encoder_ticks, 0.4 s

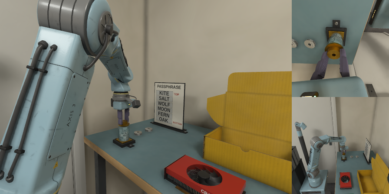R joints 26 14 66 105 -37 82 -84, 411 198 950, 0 1 -100, -97 -26 0, 30. Torso joints 319. Base. Camera 74 -295 1125, 69 71 -12, 72 -69 1
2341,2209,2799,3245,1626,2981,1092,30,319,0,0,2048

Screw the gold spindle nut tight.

2228,2189,2672,3231,1660,2973,1601,0,319,0,0,2048
